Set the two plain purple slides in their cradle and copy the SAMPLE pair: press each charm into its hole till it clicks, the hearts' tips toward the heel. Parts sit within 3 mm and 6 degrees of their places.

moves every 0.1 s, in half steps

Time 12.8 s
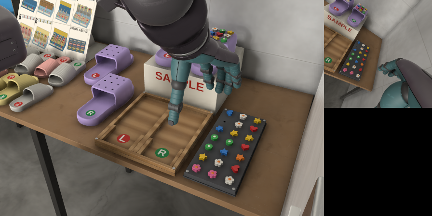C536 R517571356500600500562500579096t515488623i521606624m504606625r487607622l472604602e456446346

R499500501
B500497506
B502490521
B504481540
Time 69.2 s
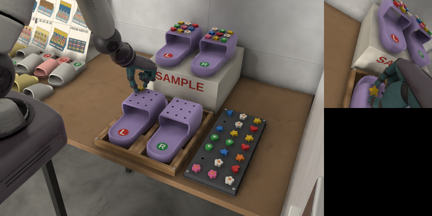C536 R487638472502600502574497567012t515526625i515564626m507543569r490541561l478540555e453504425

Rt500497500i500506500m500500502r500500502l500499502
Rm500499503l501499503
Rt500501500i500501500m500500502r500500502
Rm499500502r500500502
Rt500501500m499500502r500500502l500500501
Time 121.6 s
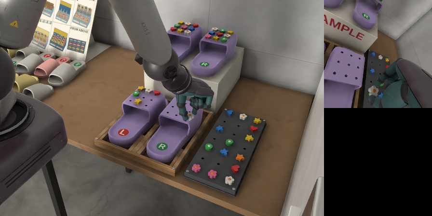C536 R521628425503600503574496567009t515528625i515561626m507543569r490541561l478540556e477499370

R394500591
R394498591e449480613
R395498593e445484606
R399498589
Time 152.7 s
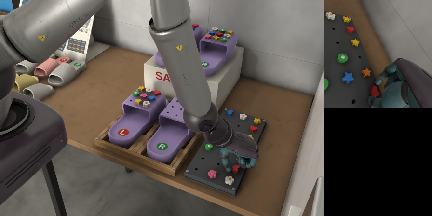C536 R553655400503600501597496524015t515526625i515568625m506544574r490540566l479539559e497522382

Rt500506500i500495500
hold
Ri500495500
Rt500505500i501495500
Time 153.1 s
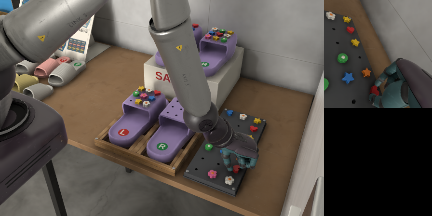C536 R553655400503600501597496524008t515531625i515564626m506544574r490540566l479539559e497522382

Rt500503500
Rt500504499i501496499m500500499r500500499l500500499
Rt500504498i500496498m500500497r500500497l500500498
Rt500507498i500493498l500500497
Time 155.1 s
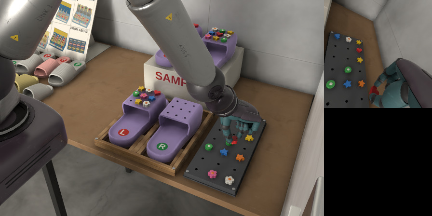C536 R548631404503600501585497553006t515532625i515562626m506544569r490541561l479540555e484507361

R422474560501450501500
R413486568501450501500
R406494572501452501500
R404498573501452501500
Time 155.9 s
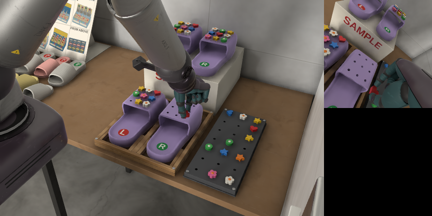C536 R518628428502600503544497590006t516532625i515562626m506544569r491541561l479540555e483509350

R401500573500450500500
R401500573501450501500
R403500575501450501500
R403500575501452501500
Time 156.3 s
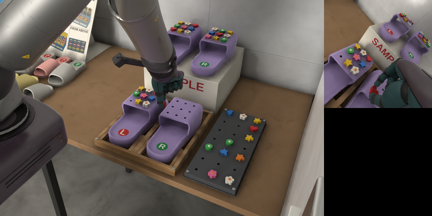C536 R502628440501600503516497599006t516532625i515562626m506544569r491541561l479540555e487513351

R403500575500452500500
R404498573500452500500
R407498570500454500500
R413500565501458501500
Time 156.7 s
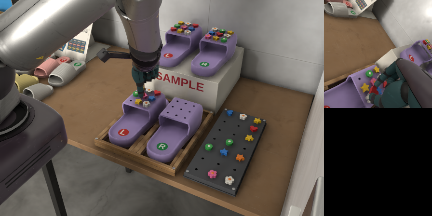C536 R488628451500600503492497600006t516532625i515562626m506544569r491541561l479540555e493517358

R433512549501468501500
R455522531501478501500
R477522513
Rt500506498
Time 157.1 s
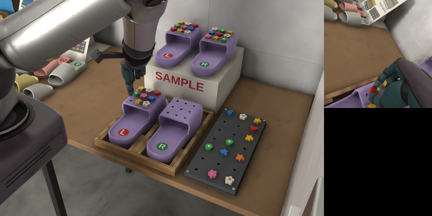C536 R479631458499600503477497597006t516532625i515562626m506544569r491541561l479540555e497522364

hold
hold
hold
R501504499
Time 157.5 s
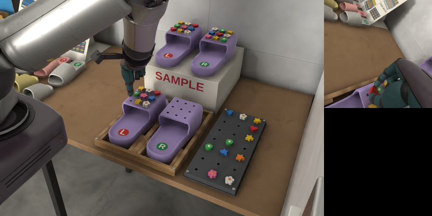C536 R479632458499600503477496597006t516532625i515562626m506544569r491541561l479540555e497523364

R504510499500498500500
R504514499
R501516499
R499516499
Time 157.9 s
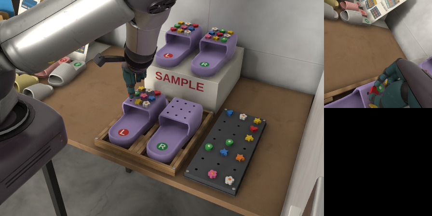C536 R480634458499600503476497597006t516532625i515562626m506544568r491541561l479540555e499525364

R497516500
R499514499
R499512499
R499510499
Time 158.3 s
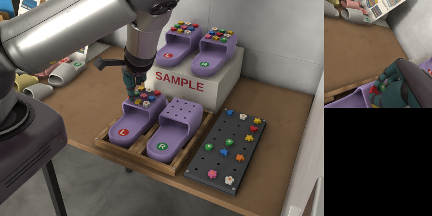C536 R480637458499600503476497597006t516532625i515562626m506544568r491541561l479540555e500526366

R499508499
R499506499
R499502499
hold
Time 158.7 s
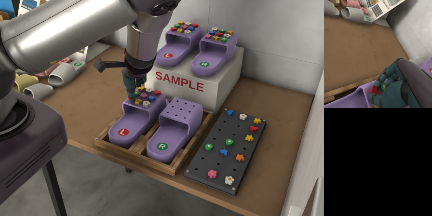C536 R480638458499600503476497597006t516532624i515562626m506544568r491541561l479540555e500526367

hold
Rt500503499i500497499
Rt500499500i500499500
Rt500498500i500502500
Rt500496500i500504500
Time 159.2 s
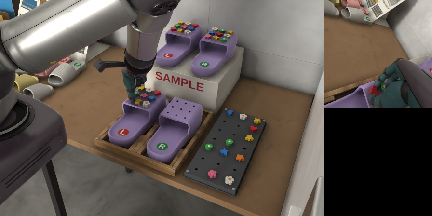C536 R480638458499600503476497597009t516530625i515563626m506544568r491541561l479540555e500526367

hold
Rt500498500m500500501r500500501l500500501
Rm500500502r500500502l500500502
Rm500499504l500499503
Rr500500502
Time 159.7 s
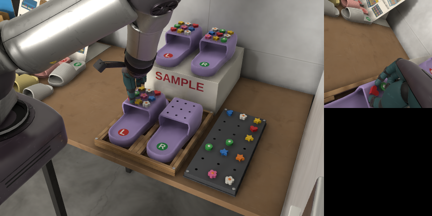C536 R480638458499600503476497597013t515527625i515566626m506543571r491541563l479540557e500526367

Ri500499500m500500503r499500502l500499503
Rm500500502l500500502
Rr500500502
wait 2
R499492499
R499482499
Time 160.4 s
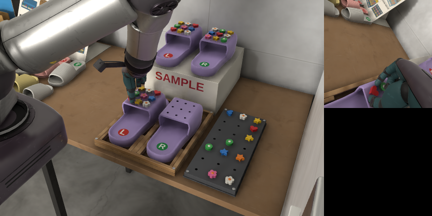C536 R480637458499600503476497597012t515527625i515566626m507543574r490541565l478540559e500526367

R500468497
R507460496500504500500t500498500i500502500
R533462491500516500500
R560474488500528500500
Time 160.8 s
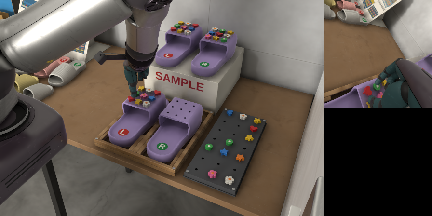C536 R483632457499600503480497598015t515526625i516567626m507543574r490541565l478540559e498523363

R585486483500538500500
R598494482500544500500
R605496481500546500500
R605498481499548499500
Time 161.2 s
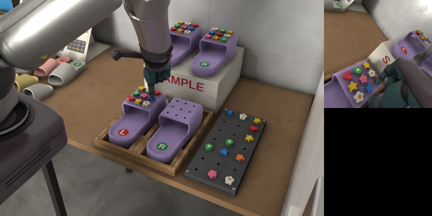C536 R499631454499600503505497600015t515525625i516567626m507543574r490541565l478540559e495519362

R607498480500548497500
R607500480500548497500
R607502480501548499500
R605506481500548500500
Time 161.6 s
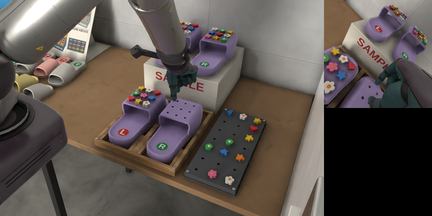C536 R517631451501600503532497595015t515525625i516567626m507543574r490541565l478540559e492514366

R604510479499548499500
R603514481499548499500
R603518481500548497500
R603524481500548497500
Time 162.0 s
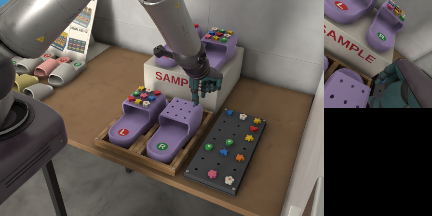C536 R534634448501600503557497582015t515525625i516567626m507543574r490541565l478540559e491513376

R601528479500548497500
R600532481499548499500
R600534481499548499500
R600536481499548499500
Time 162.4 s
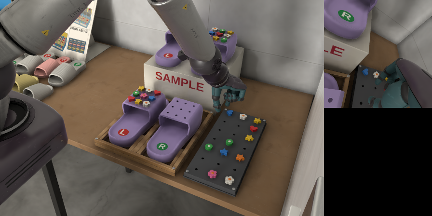C536 R551639445502600502577497564015t515525625i516567626m507543574r490541565l478540559e492516389

R600538481499548499500
R598536482499548499500
R594534483500544497500
R584534484500540497500
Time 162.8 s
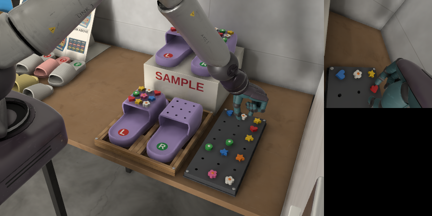C536 R568645442503600502591497541015t515525625i516568626m507543574r490541565l478540559e493524403

R560538488499530499500
R537542493499520499500
R514532498
hold
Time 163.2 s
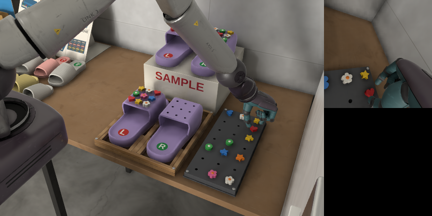C536 R575652441503600501595497531015t515525625i516568626m507543574r490541565l478540559e494533411

R499504499
hold
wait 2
R499504499
R499510499
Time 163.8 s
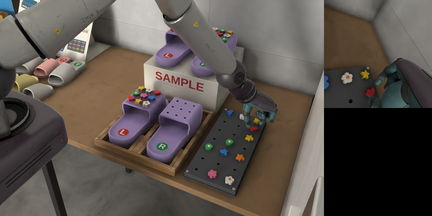C536 R575652441504600501595496531015t515525625i516568626m507543574r490541565l478540559e494533412

R499514499
R497514497
R497512497
R497508497
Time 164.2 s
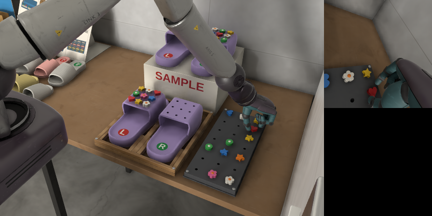C536 R575654441504600501595496531015t515525625i516568626m507543574r490541565l478540559e495535412

R499504499
hold
hold
Rt500506500i500494500
hold
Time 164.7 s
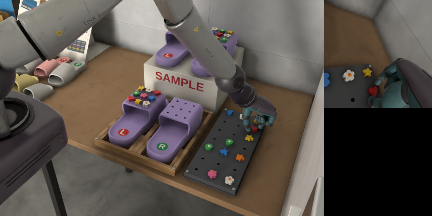C536 R575655441504600501595496531012t515527625i516565626m507543574r490541565l478540559e495536412

Rt500506500i500493500
Rt500505500i501493500
Rt500502499i500496499
Rt500505498i501495498m500500498r500500499l500500499
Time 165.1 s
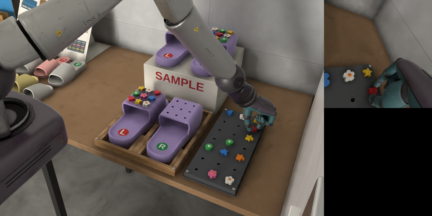C536 R575655441504600501595496531008t515529625i516561626m507543574r490541565l478540559e495536412

Rm500500497r500500497l500500498
Rm500500497l501500497
Ri500496499m500500497r500500497
Rl500500498
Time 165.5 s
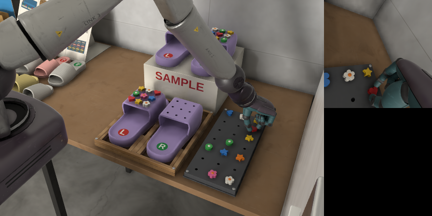C536 R575655441504600501595496531007t515530624i516561626m507543571r490541562l479540557e495536412

hold
hold
R499492499
R499486499
R497480500
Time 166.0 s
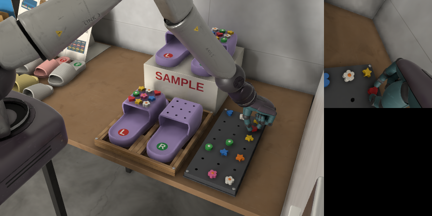C536 R575655441504600501595496531007t515530624i515561626m507544569r490541561l478540556e495535412

R497476500
R494468500
R487456501
R463446502
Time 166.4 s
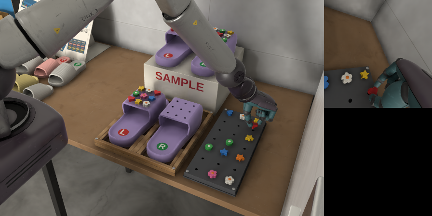C536 R574650441504600501595496531007t515530624i515561626m507544569r490541561l478540556e493531411

R433442505
R408438507
R394434509
R385430509
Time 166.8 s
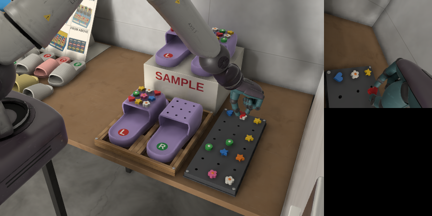C536 R562640442504600501595496531007t515530624i515561626m507544569r490541561l478540556e483519414

R382430509
R382432509
R382434509
R379442509
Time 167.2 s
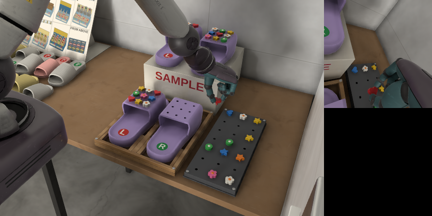C536 R545630444504600501595496531007t515530624i515561626m507544569r490541561l478540556e466506418

R379456509
R388490509
R405524507
R438546504
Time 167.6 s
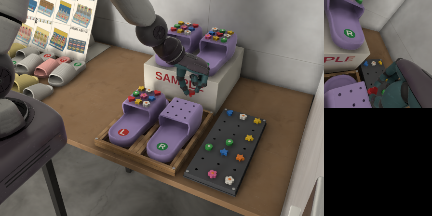C536 R524625446504600501595496531007t515530624i515561626m507544569r490541561l478540556e450501422

R465548500
R486534500
R493516498501502501500
hold
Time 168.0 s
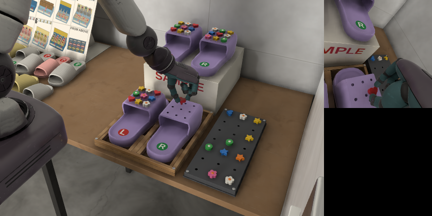C536 R519632446504600501595496530007t515530624i515561626m507544569r490541561l478540556e450504426

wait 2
R501500499
hold
R501504499500498500500
R500508497
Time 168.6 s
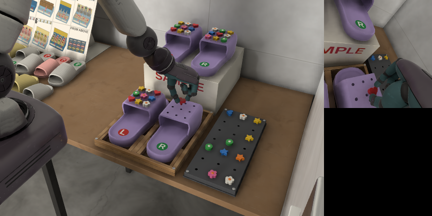C536 R519632446503600501595497530007t515530624i515561626m507544569r490541561l478540556e450504426

R500514497
R501516499
R500518500
R499516499
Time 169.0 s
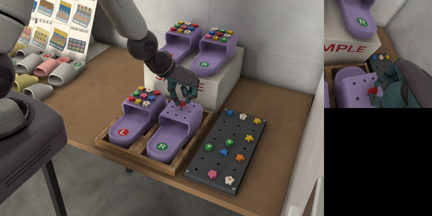C536 R519634446503600501595497531007t515530624i515561626m507544569r490541561l478540556e452506427

R499514499
R499512499
R500512497
R500510497
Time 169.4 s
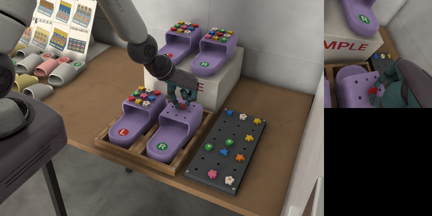C536 R519637446503600501595497531007t515530624i515561626m507544569r490541561l478540556e454507429

R500508497
hold
hold
hold
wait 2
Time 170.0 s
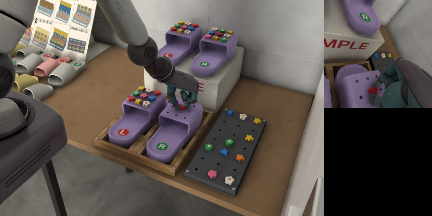C536 R519638446503600501595497531007t515530624i515561626m507544569r490541561l478540556e454508429

R501500499
hold
hold
R500502497
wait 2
R500500497
Rt500503500m500500499r500500499
Rt500501500i500499500
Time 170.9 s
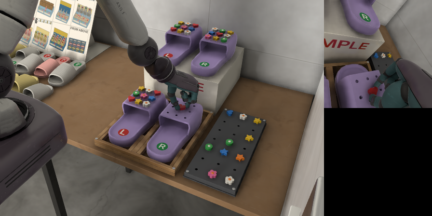C536 R519638446503600501595497531008t515529624i515561626m507544569r491541561l478540556e454508429

Rt500499500i500501500m500500501r500500501
Rt500497500i500503500m500500501r500500501
Rt500495500i499505500
Rt500494500i499508500m500500502r500500502l500500502
Rt500494500i500505500
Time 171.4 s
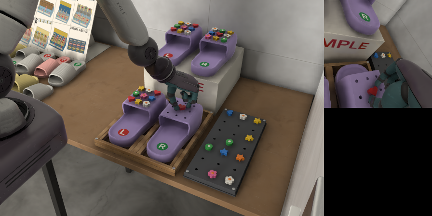C536 R519638446503600501595497530014t515526624i515566626m507544570r491541562l478540556e455508429

Rt500495500m500500502l501499502
Rt500496500m499500502r500500502l500500502
hold
Rm500500502r499500502l500500501
hold
Rm500500501r500500501
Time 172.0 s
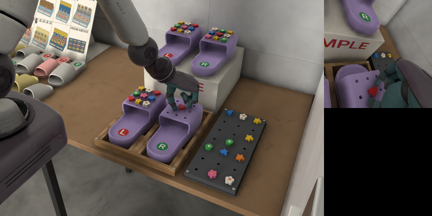C536 R519638446503600501595497531019t515522624i515568626m506543574r490540566l478539559e455508429

Rt500500501
hold
R499496499
R499490499
R500478497t500501500
R502464496t500503500
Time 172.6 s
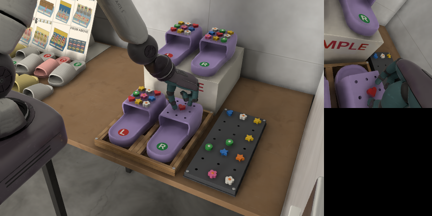C536 R519636446503600501595497530019t515522625i515568626m506543574r490540566l478539559e454507428

R512460481500506500500
R533466456500518500500
R552482430500530500500
R567498410500538500500
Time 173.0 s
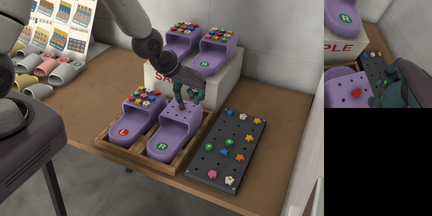C536 R525631438503600501598497520016t515525625i515568626m506543574r490540566l478539559e453504425

R568520406500544500500
R562546414500546500500
R549570430500544500500
R539588445499542499500
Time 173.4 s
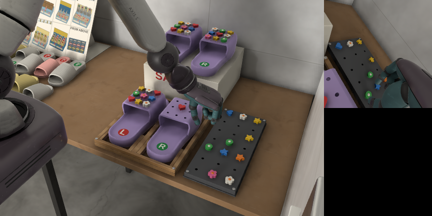C536 R535639425503600500600497495016t515525625i515568626m506543574r490540566l478539559e460511429

R525588460499532499500
R515576475499522499500
R506552486
R502528493
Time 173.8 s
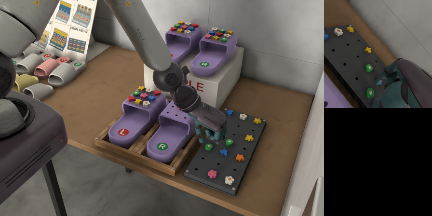C536 R538651421503600499598497483016t515525625i515568626m506543574r490540566l478539559e465525437

hold
hold
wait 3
R497504500
R497510503
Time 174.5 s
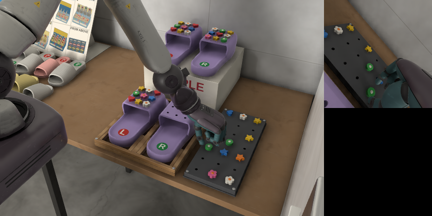C536 R538652421503600499598497482016t515525625i515568626m506543574r490540566l478539559e465526438

R497514503
R499514501
R499512499
R500510497
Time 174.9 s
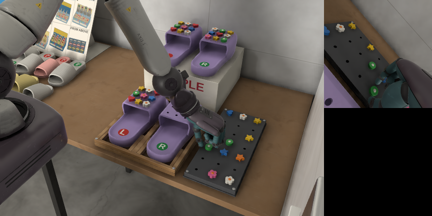C536 R537655421503600499598497483016t515525625i515568626m506543574r490540566l478539559e466528439

hold
hold
Rt500501499
Rt500507499i500494499
Ri500494500
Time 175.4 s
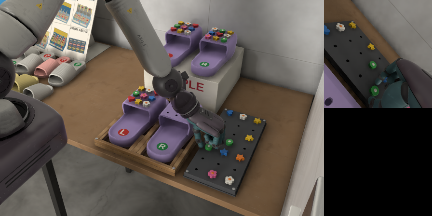C536 R537655421503600499598497482016t515524625i515568626m506543574r490540566l478539559e466529439

Rt500506500
Rt500505500i500496500
Rt500501500i500494500
Rt500502499i500497499
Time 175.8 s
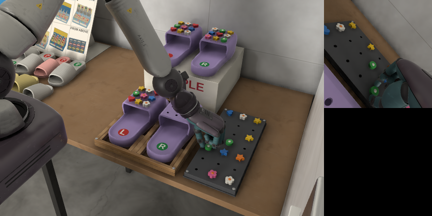C536 R537655421503600499598497482009t515529625i515562626m506543574r490540566l478539559e466529439

Rt500505498i500495498m500500498r500500498l501500499
Ri501496498m500500497r500500497l501501498
Rt500506499i501495499l501500497
R499500499m500500497r500500497l500500498
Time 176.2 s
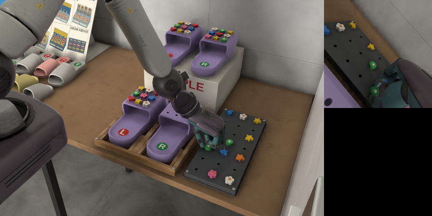C536 R537655421503600499598497482008t515529624i516561625m506544572r490541563l479540557e466529439

hold
Rm500500497l500501499
hold
R499498499
R499490499
R499484499
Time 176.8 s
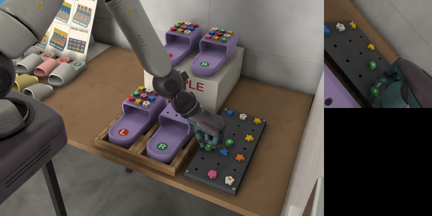C536 R537655421503600499598497482008t515529624i516561626m506544568r490541562l479540556e466529439

R499478499r499501499l500500499
R499470499
R499458501500498500500
R495440510500494500500
